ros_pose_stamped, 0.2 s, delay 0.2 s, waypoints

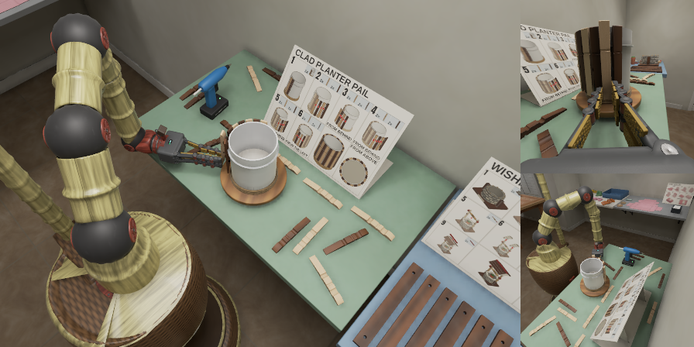R 419 89 75, 48 -88 -1, -88 -48 0, 18. Base. Camera 23 -472 1001, 40 38 -83, 69 -72 0
pose: {position: {x: 0.4193, y: 0.0893, z: 0.0745}, orientation: {x: 0.611, y: -0.363, z: 0.607, w: 0.356}}
gripper: {position: 0.0184}
base: {forward: 0.0000, left: 0.0000, turn_left: 0.000}

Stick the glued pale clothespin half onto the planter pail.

pose: {position: {x: 0.4219, y: 0.0780, z: 0.0705}, orientation: {x: 0.612, y: -0.363, z: 0.606, w: 0.355}}
gripper: {position: 0.0156}
base: {forward: -0.0002, left: -0.0002, turn_left: 0.001}
